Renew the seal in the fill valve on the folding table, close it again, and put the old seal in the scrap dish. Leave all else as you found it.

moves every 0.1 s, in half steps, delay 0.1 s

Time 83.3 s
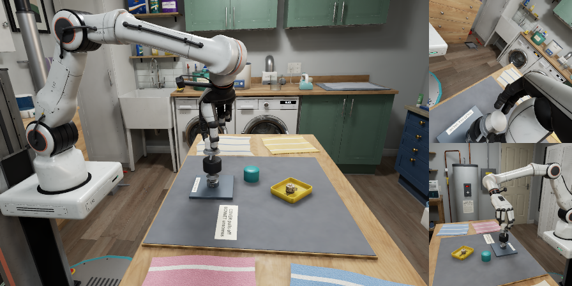C521 R493570442501600500479500598052t522530677i534604679m509603678r486557594l470555584e406488437

hold
hold
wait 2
R496500499
hold
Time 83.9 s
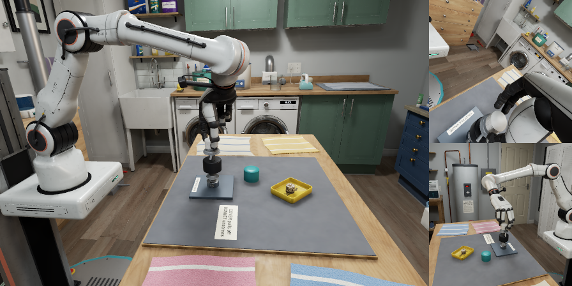C521 R493570442500600500478500598052t522530677i534604679m509603678r486557594l470555584e407489437

R498498498
hold
hold
Rt500505500i500494500m500496500
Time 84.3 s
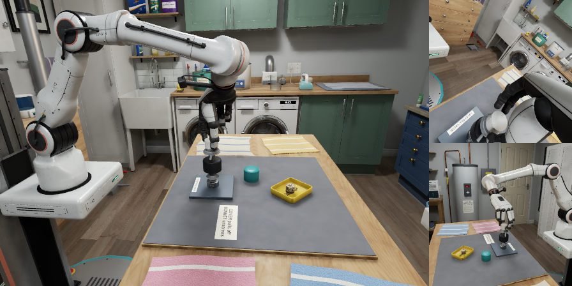C521 R493570442500600500478500598052t522530677i534604679m509603678r486557594l470555584e407489437

R498498500500502500500t500510500i500488500m500490500
R498498500500508500500t500512500i500486500m500488500
R498498498500518498500t500507500i500486499m500488500
R498498498500540498500t500501499i499497499m500496500
